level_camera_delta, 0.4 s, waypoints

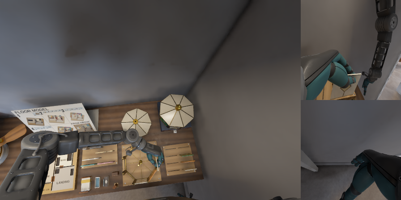R 258 1113 -344, -33 93 18, 84 38 -40, 96, tips 15 -12 123, 21 106 124, 4 106 125, -13 107 122. L 38 763 -86, 23 62 -75, -97 20 -13, 0, tips 16 -40 124, 20 -53 126, 5 -52 124, -12 -50 121. Base. Head -7 69. Camera 1740, 0 93 36, 100 0 0

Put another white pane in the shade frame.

R500500500t500500500i500500500m500500500r500500500 L494508498501505499500t502467482i499524488m500507497r501504498 B500500500 E502499
